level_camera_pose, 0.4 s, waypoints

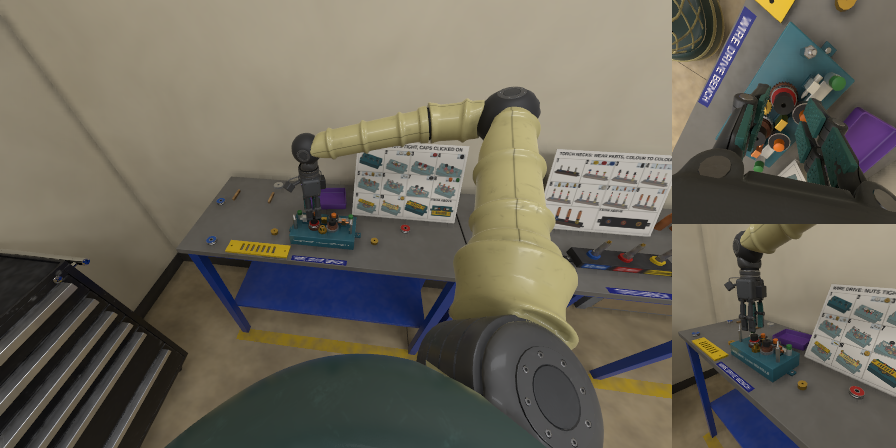R -83 567 635, 0 100 -1, -22 1 97, 42. Base. Head -35 45. Camera 702, 0 71 71, 100 0 0
R479642409500600499478501597042 B500500500 E500500

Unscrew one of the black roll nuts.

R480643409500600499485501599042
